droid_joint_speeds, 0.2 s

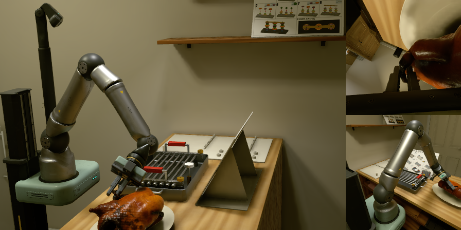R joints 12 31 -3 113 -67 66 -75, 437 -296 129, -26 -81 -52, 87 4 -50, 12. Torso joints 497. Base. Camera 1047 -1482 690, -31 92 -23, 95 30 -4

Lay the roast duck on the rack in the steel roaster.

[0.00, 0.18, 0.04, -0.47, 0.26, 0.51, -0.90, 1.00, 0.000, 0.000, 0.000, 0.00]
